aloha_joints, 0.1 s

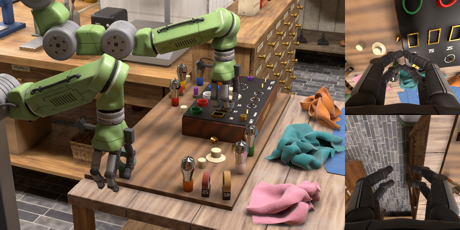R joints -2 -15 89 40 116 153 28, 503 -180 152, 0 0 -100, 0 100 0, 40, tips 18 -28 146, 18 28 146, -18 28 146, -18 -28 146. L joints 14 19 62 27 49 -131 -66, 612 327 139, 7 -1 -100, 16 99 0, 0, tips 19 8 146, 18 -5 146, -18 -7 147, -18 6 147. Torso joints 747. Base. Camera 1036 -1121 821, -34 84 -43, 93 38 0
[0.252, 0.331, 1.079, 0.469, 0.859, -2.279, -1.147, 0.00, 0.019, 0.008, 0.146, 0.018, -0.005, 0.146, -0.018, -0.007, 0.147, -0.018, 0.006, 0.147, -0.041, -0.263, 1.561, 0.701, 2.025, 2.662, 0.496, 0.31, 0.018, -0.028, 0.146, 0.018, 0.028, 0.146, -0.018, 0.028, 0.146, -0.018, -0.028, 0.146, 0.747, 0.000, 0.000, 0.000]

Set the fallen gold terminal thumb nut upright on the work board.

[0.231, 0.343, 1.055, 0.484, 0.892, -2.349, -1.381, 0.19, 0.019, 0.022, 0.146, 0.018, -0.022, 0.146, -0.018, -0.023, 0.146, -0.018, 0.023, 0.147, -0.041, -0.262, 1.561, 0.701, 2.026, 2.662, 0.496, 0.32, 0.018, -0.028, 0.146, 0.018, 0.028, 0.147, -0.018, 0.028, 0.147, -0.018, -0.028, 0.147, 0.747, 0.000, 0.000, 0.000]
